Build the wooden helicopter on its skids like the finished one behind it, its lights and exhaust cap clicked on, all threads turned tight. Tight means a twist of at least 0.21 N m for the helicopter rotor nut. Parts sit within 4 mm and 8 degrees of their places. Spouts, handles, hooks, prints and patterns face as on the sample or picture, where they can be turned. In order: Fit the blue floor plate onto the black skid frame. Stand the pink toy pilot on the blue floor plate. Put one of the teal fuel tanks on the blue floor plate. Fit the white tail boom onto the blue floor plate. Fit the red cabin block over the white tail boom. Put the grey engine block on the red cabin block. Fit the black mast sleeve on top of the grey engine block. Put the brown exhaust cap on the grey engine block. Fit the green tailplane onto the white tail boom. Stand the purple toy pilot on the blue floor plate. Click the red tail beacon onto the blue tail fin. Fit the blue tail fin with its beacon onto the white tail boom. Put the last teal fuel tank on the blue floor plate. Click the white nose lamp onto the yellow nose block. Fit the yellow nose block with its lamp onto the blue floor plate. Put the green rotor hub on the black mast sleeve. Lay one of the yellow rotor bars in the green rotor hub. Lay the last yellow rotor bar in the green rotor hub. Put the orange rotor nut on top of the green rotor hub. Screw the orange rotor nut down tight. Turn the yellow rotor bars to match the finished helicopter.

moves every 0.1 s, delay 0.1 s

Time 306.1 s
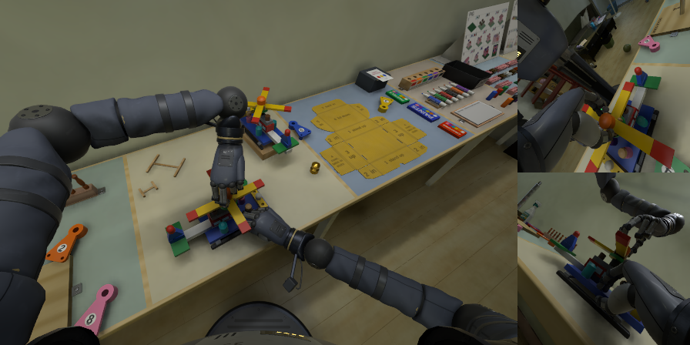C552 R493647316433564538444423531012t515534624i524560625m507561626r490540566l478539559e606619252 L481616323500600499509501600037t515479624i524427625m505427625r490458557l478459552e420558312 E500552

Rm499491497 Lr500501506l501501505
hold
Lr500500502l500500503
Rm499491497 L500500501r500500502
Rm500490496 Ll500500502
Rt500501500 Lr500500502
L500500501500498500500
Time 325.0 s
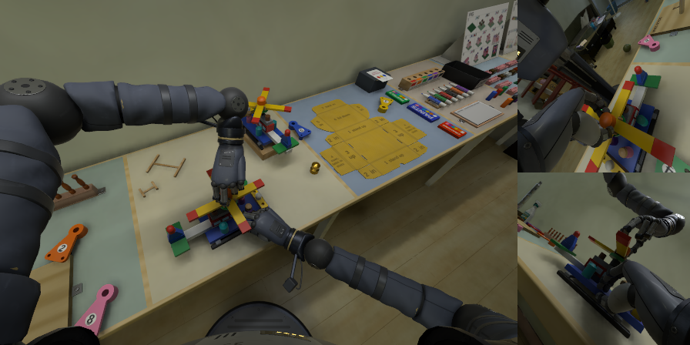C552 R493648315433564538444423531006t516540623i523560625m506562625r490542560l479540555e606619252 L482616324500600499510501600024t516473624i524433625m506434625r490457556l478458551e423547313 E500552

Lt499487497i499506499m500507498
Lt500494499i499502500m500503499
L500501501t501500500i500499500m500499500
Lt500502500i500498500m500498500
L499501501t500503500i500497500m500497500
Lt499503500i500496500m500496500
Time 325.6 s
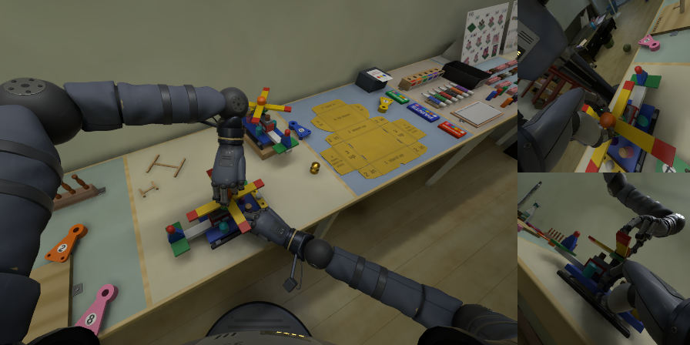C552 R493648315433564538444423531006t516540623i523560625m506562625r490542560l479540555e605619252 L482616324500600499510501600029t516475624i524431625m506432625r490457556l478458551e423547313 E500552

Lt499504500i500496500m500495500r500502504l500501503
Lr500501503
Lr500502507l501502506
Lr500501504
Lr500500504l500500503
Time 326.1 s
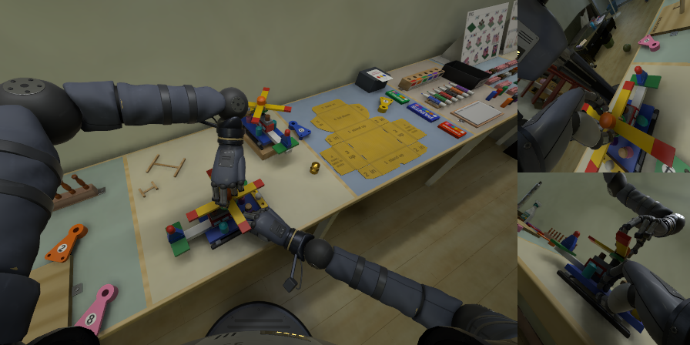C552 R493648315433564538444423531006t516540623i523560625m506562625r490542560l479540555e605619252 L482616324500600499510501600038t515480624i524427625m506427625r490459562l479460556e423547313 E500552

Lr500500502l500500502
Lr500500502l500500502
L500500501
Lr500500501
L499500501500495500500r500501501
L499500501500489500500
L499500501500477500500r500501501
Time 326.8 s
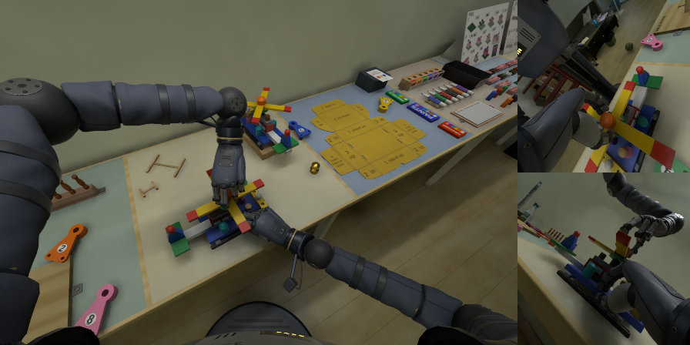C552 R493648315433564538444423531006t516540623i523560625m506562625r490542560l479540555e605619252 L481616324500600499504501600038t515480624i524427625m506427625r490459565l478460559e422547312 E500552

L499501501500465500500e473502490
L498501501500455500500e465498485
L498501501500448500500
L499500501500445499500e455495474
L499500501500444499500
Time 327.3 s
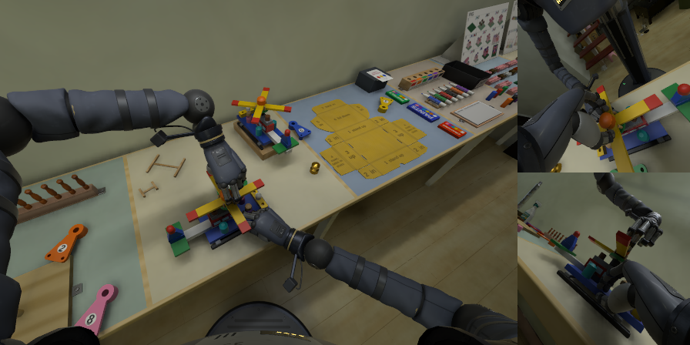C552 R493648315433564538444423531006t516540623i523560625m506562625r490542560l479540555e605619252 L481616324500600500433500574038t515480624i524427625m506427625r490460566l478460559e407548306 E500552

L499500500500448499500e467485474
L500500500500453499500
L500500501500459500500
L500500501500470499500e494478490
L500500501500479499500
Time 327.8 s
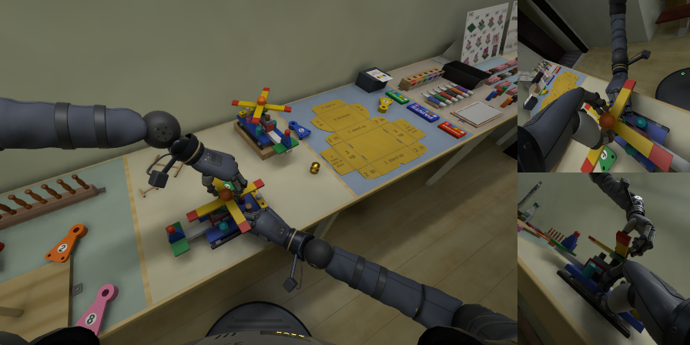C552 R493648316433564538444423531006t516540623i523560625m506562625r490542560l479540555e605619252 L481616324500600500400500497038t515480624i524427625m506427625r490460566l478460559e392539294 E500552

L500501501500483500500e509470499
L500501501500483500500
L499500501500483500500e515469500
L499500500499483500500e508484500
L500501499499480500500e493510498
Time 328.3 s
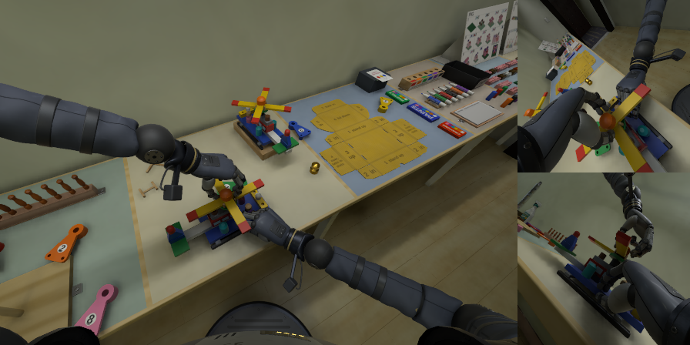C552 R493648315433564538444423531006t516540623i523560625m506562625r490542560l479540555e605619252 L481616323501600500408501462038t515480624i524427625m506427625r490460566l478460559e397523292 E500552

L500502500500476500500e479534496
L499500503500474500500e481543497
L499499503500473500500
L500501502500468500500
L500501502501459500500
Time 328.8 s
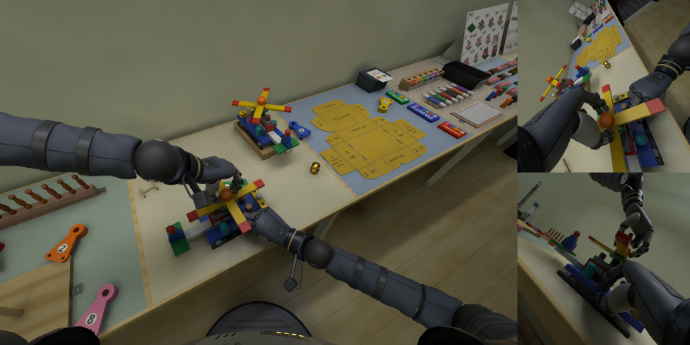C552 R493648315433564538444423531006t516540623i523560625m506562625r490542560l479540555e606619252 L481616323500600500438500422038t515480624i524427625m506427625r490460566l478460559e391540292 E500552

L500501501500451500500e528514526
L501500501500446500500
L501500502500445500500e552512534
L501501501500444501500e555512531
Re499499502 L500502501499446501500e555500525
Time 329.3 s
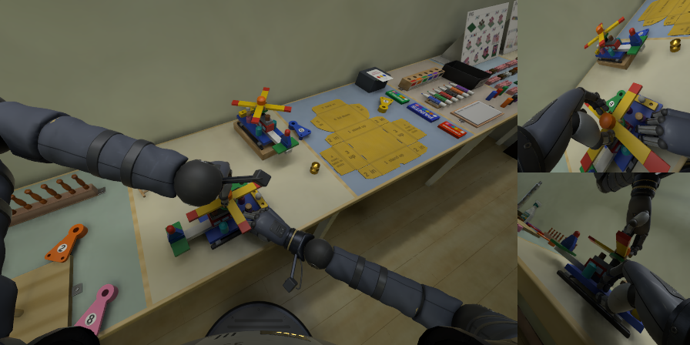C552 R493647315433564538444423531006t516540623i523560625m506562625r490542560l479540555e605619252 L482615323501600501531501405038t515480624i524427625m506427625r490460566l478460559e411547308 E500551

L500501500499452501500e549483518
L500500501499461501500e543473510
L500501501499474501500e528480505
L500500501500485501500
hold
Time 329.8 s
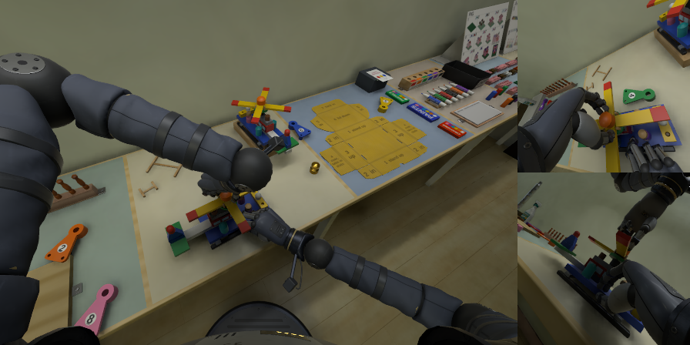C552 R492648315433564538444423531006t516540623i523560625m506562625r490542560l479540555e605619252 L482616323499600501580502441038t515480624i524427625m506427625r490460566l478460559e429540314 E500551

L499501501499498500500
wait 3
L499501501
hold
L499502502
hold
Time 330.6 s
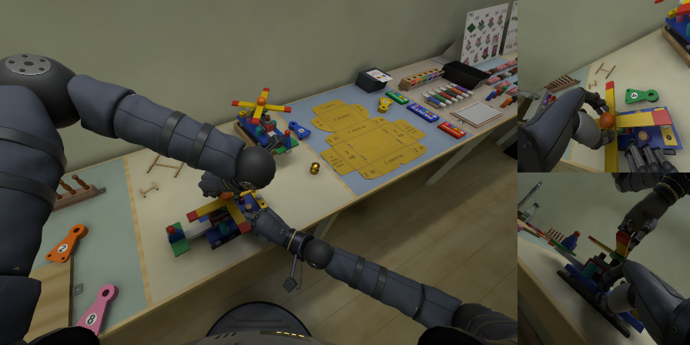C552 R493648315433564538444423531006t516540623i523560625m506562625r490542560l479540555e605619252 L482616323499600500581501442038t515480624i524427625m506427625r490460566l478460559e429540314 E500552

L499501502
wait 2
Lt500498500i499502500m500502500
Lt500495500
L499501502t500499500i500501500
Lt500496500i500504500m500505500
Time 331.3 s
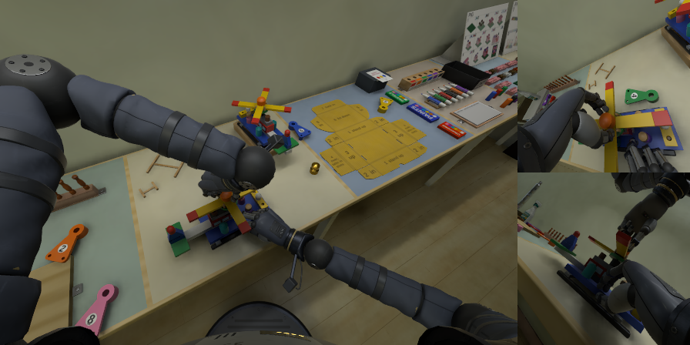C552 R493648315433564538444423531006t516540623i523560625m506562625r490542560l479540555e605619252 L482617324499600500581501442033t515477624i523428625m506428625r490460566l478460559e429540314 E500552

Lt500496500i500504500m500505500
Li500504500m500505500
Lt500501500i500504500m500501500
Lt501487497i499505499m500507498r500500499
Lt503470489i498513496m499514494r500500497l501500498
Lt504460482i498517493m499519491
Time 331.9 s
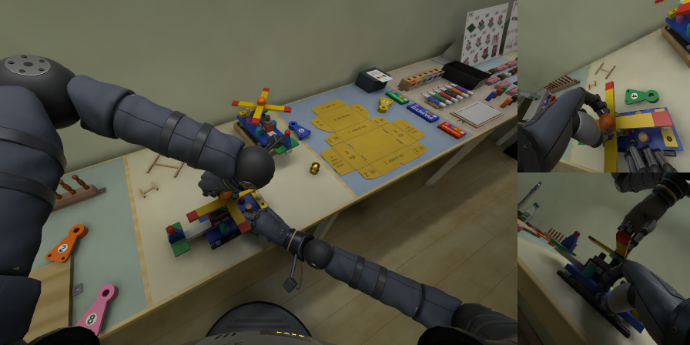C552 R493648315433564538444423531006t516540623i523560625m506562625r490542560l479540555e605619252 L482617324499600500581501442026t515474624i523434625m507433625r490460565l478460559e429540314 E500552

Lt503468487i498514495m499515493r500500497l501499497
L499500501500504500500t503471489i498513496m500514494r500500497
L499500501500510500500t503469487i498514495m500516493l500500498
L499500501500520500500t502474491i499512497m500513495r500500497l500500498
L499500502500530500500t501478493i499510498m499511496l500500498e484488493
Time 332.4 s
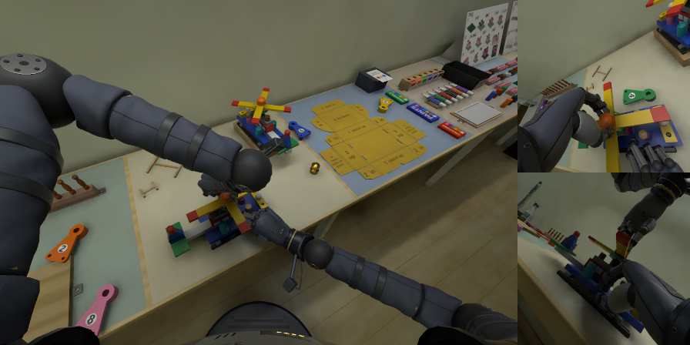C552 R493648315433564538444423531006t516540623i523560625m506562625r490542560l479540555e605619252 L482617324499600501575501434023t516472624i524434625m506433625r490460561l479460555e428540313 E500552

L499500502500538499500t501480493i499509497m499510496r500499497l500499498
L499500501500543499500i498508497l500499498e466487486
L499501501500546500500r500499498l500499498
L499500501500546500500t501475492i498510497m500512496r500499498l500499498e458490478
L499500501500546500500t503465486i498516495m500516493
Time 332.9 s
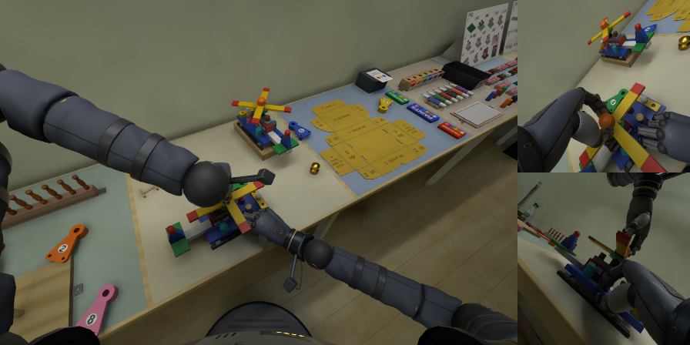C552 R493648315433564538444423531006t516540623i523560625m506562625r490542560l479540555e605619252 L482617323500600501500501400024t516473624i523434625m505434625r490459557l478458552e409533305 E500551

L499500501500547499500t503462483i498518494m500518492r499499499e457500472
L499500502500547499500t503461482i498519493m500520491r499498499
L499501501500546499500t503464484i498518494m500519492
L499501502500536500500t502466486i497517495
L500500502499522499500t502469488i497515495m499517493
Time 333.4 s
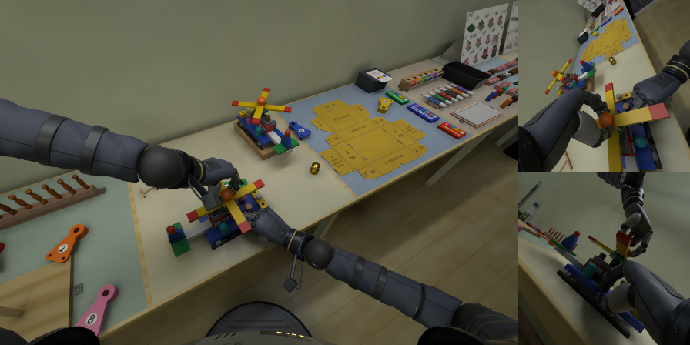C552 R493648316433564538444423531006t516540623i523560625m506562625r490542560l479540555e606619252 L481617323500600501427501432023t516472624i524434625m506433625r490457556l478458551e395528293 E500552

L500500501499515499500t501472490i498514496m499515494
L499501501500514500500t501475491i499512496m500513495
L500501501500514500500t499483495i499508498m501509497
L499501501499514500500t500485496i498507498e519477502
L499501501500513500500t500486496i498506498m500508497e512487501
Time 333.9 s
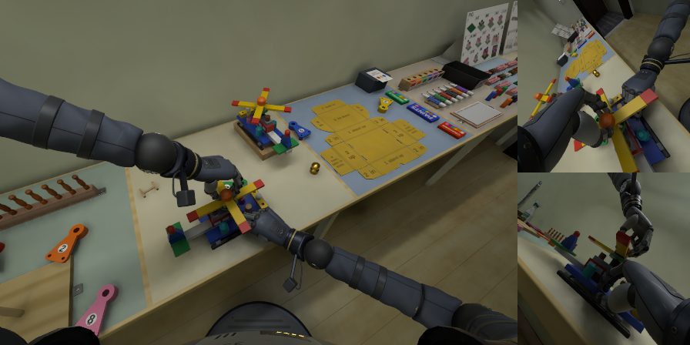C552 R493648315433564538444423531006t516540623i523560625m506562625r490542560l479540555e606619252 L481617323501600500412501452024t514473624i524434625m506433625r490457556l478458551e400519293 E500552

L499501502500512500500m500509497e501500501
L499501502500511500500t501482495i499507498m500510497
L499501502500511500500t501477493i499511497m500513495
L499501501500512500500t502470489i498514496m499515494
L499501501500512500500t502466487i498516495m499517493
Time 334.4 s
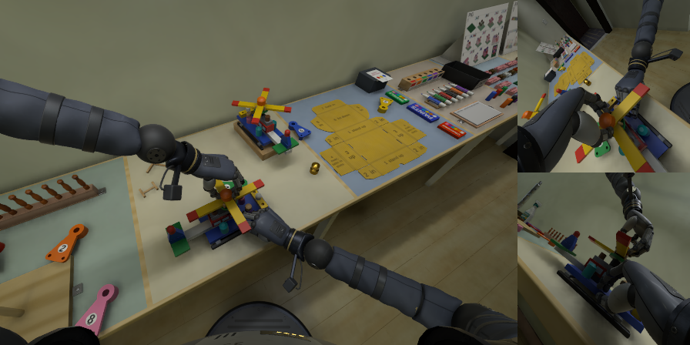C552 R493648316433564538444423531006t516540623i523560625m506562625r490542560l479540555e606619252 L481617323501600500403501474024t515473624i524434625m506433625r490457556l478458551e396525293 E500552

L500501501500511500500t503464485i497517494m499519492
L500500502500511500500t501472490i498513496m500515494e490523499
L499501502500512500500t501478493i498509497m500512495
L499501502500521500500t501480494i498509498m500511496e493534502
L499501502500535500500i498508498m500510496
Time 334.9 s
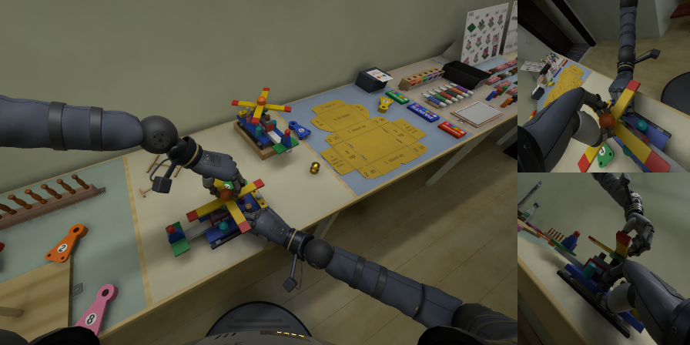C552 R493648316433564538444423531006t516540623i523560625m506562625r490542560l479540555e605619252 L481617324501600500400501501024t515473624i524434625m506434625r490457556l478458551e391539293 E500552

L499501502499544500500t500482495
L500501502499547500500t500481494i498510497m500511496
L500501502500547500500t501479493i498511496m500513495e530510523
L500501502500547500500t501476492i498512496
L500501502500547500500t501474491i498513496m499515494e537502522
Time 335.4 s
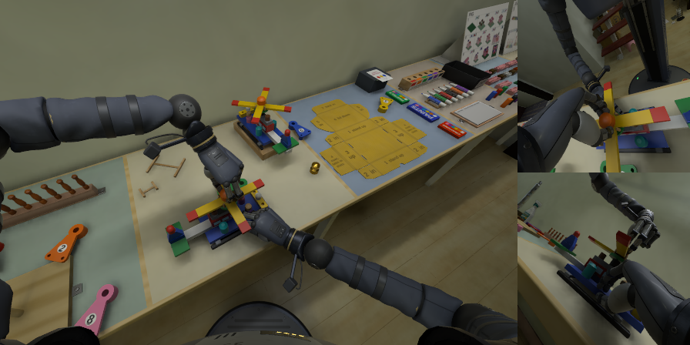C552 R493648315433564538444423531006t516540623i523560625m506562625r490542560l479540555e606619252 L481617324501600499435501576024t515473624i524434625m507433625r490457556l478458551e404550304 E500552

L500501502500547500500t502472490i498514496m499516494
L500501501500543501500
L500501501500538501500e531493512
L500501501501528501500t502473490i498513496m500514494
L500501501501518501500t502474491i498512496
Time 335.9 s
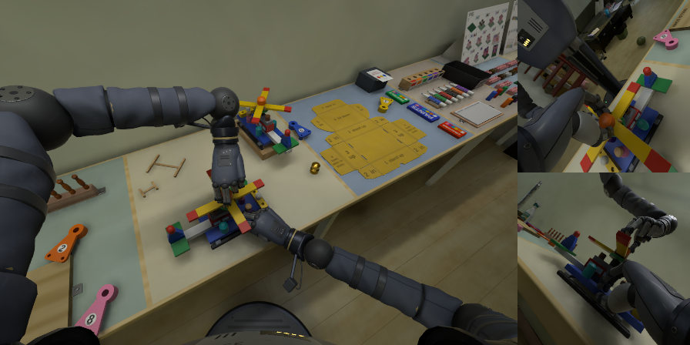C552 R493648315433564538444423531006t516540623i523560625m506562625r490542560l479540555e605619252 L481616324500600499502501600023t515473624i524434625m506434625r490457556l478458551e420548312 E500552

L499501501500509500500t501477492i498510497m500512495e507495502
hold
Lt500484496i499507498m500508497
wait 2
Lt500489497i499504499m500506498
Lt500497500i500501500m500501500
Lt500501500i500499500m500499500
Lt500502500i500498500m500498500
L500501502t500503500i500496500m500497500
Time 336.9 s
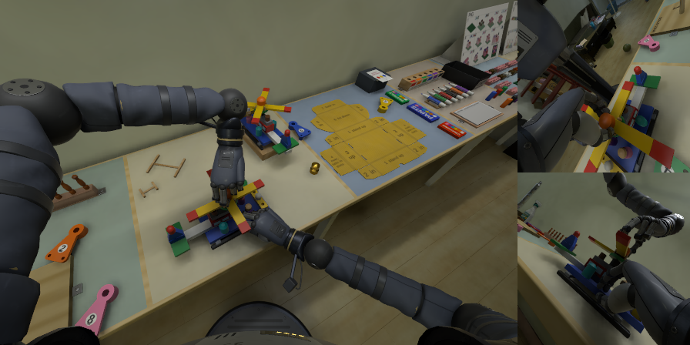C552 R493648316433564538444423531006t516540623i523560625m506562625r490542560l479540555e605619252 L481617324500600499509501600027t515475625i524433625m506432626r490457556l478458551e422548313 E500552

Lt500505500i500494500m500495500r500501501l500500501
Lm500494500r500502504l501502503
Lm500497500l501503504
Lr500501507l500501503
Ll500501502
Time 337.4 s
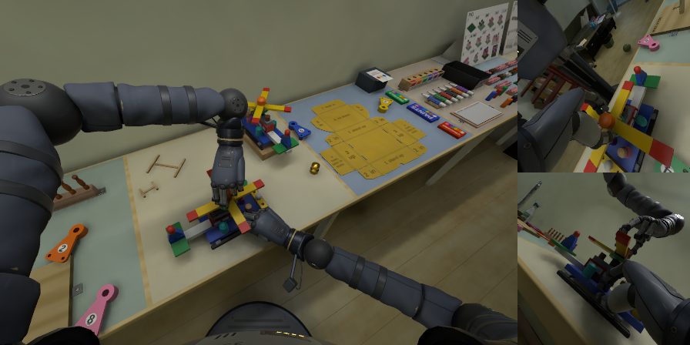C552 R493648315433564538444423531006t516540623i523560625m506562625r490542560l479540555e605619252 L481617324500600499509501600038t515480625i524427625m506426626r490459560l478460555e423548313 E500552

Lm501500500r500500504l500500502
L499500501r500500502
Lr500500502l501500502
hold
L500500501500499500500l500500502
L500500501500493500500l500500502
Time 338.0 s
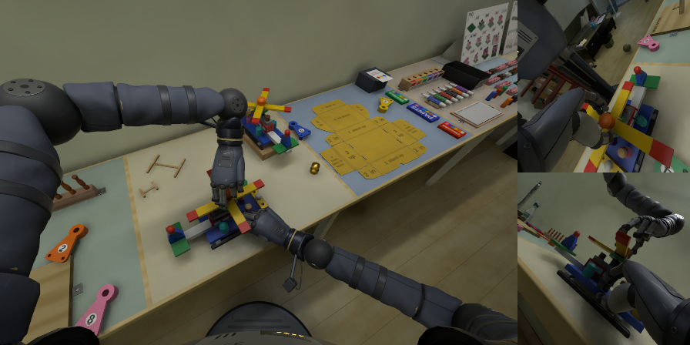C552 R493648315433564538444423531006t516540623i523560625m506562625r490542560l479540555e605619252 L481617324500600499509501600039t515480625i524427625m507426626r490459566l479461558e423548313 E500552

L499500501500485500500
L498501501500473500500
L499501501500462500500e470500488
L499501501500453499500
L499500500500448499500e458496478
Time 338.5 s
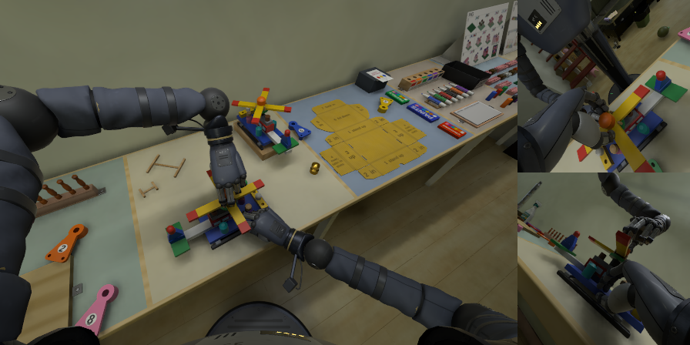C552 R493648315433564538444423531006t516540623i523560625m506562625r490542560l479540555e605619252 L481617324500600500453500588039t515480625i524427625m507426626r490459566l478461559e410548307 E500552

L499500500500447499500
L500500501500447500500e463489474
L500501501500448500500
L500501500500451499500e477479478
L500500500500463499500
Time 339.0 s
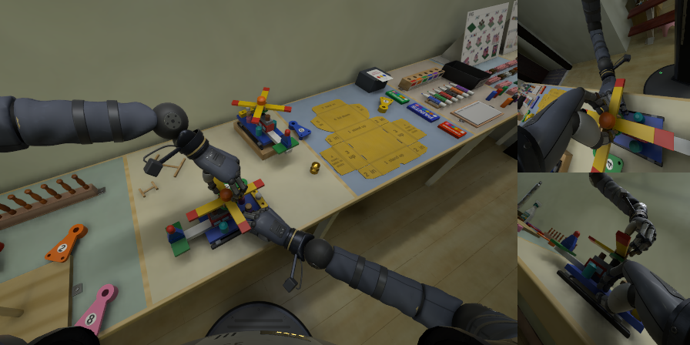C552 R493648315433564538444423531006t516540623i523560625m506562625r490542560l479540555e606619252 L481617324500600500401500511039t515480625i524427625m507426626r490459566l478461559e393541294 E500552

L500499501500474499500
L500500501500478500500e503475496
L500501501500479500500
L500501501500480500500e510473500
L499501500499480500500e504487499
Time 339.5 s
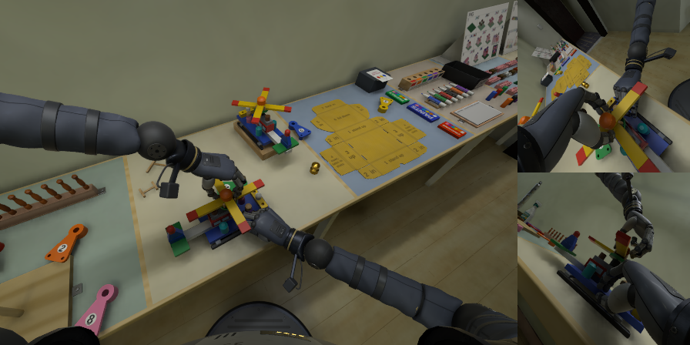C552 R493648315433564538444423531006t516540623i523560625m506562625r490542560l479540555e606619252 L481617324501600501404501472039t515480625i524427625m507426626r490459566l478461559e393530292 E500552

L499501500499480500500e494506497
L499501501500480500500
L500500502500480500500
L500500502500480500500
L500501502500473500500
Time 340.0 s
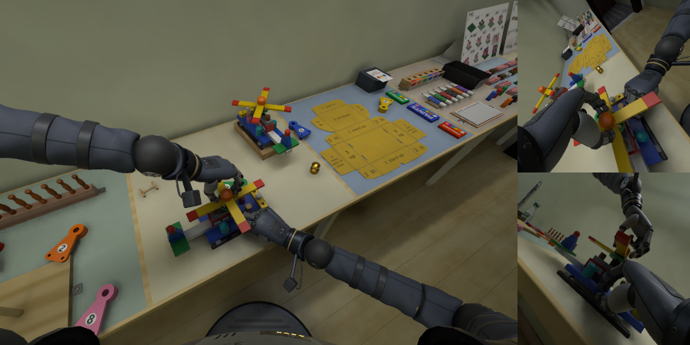C552 R493648315433564538444423531006t516540623i523560625m506562625r490542560l479540555e606619252 L481617323500600500423500436039t515480625i524427625m507426626r490459566l478461559e391535291 E500552

L500501502500462500500e508521512
L500500502500453500500
L501500502501448500500e533515530
L501501501501449500500e542512532
L501501501500454500500
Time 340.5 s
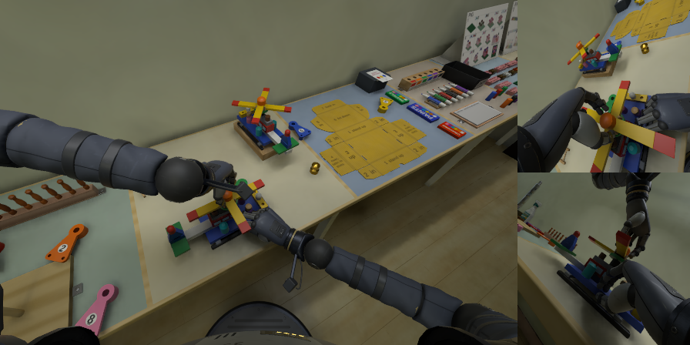C552 R493648315433564538444423531006t516540623i523560625m506562625r490542560l479540555e605619252 L481617324501600501497501400039t515480625i524427625m507426626r490459566l478461559e403545303 E500552

L500501501499462501500e537509521
L499501500499474501500
L499501500500486501500
L499501501500494501500
hold
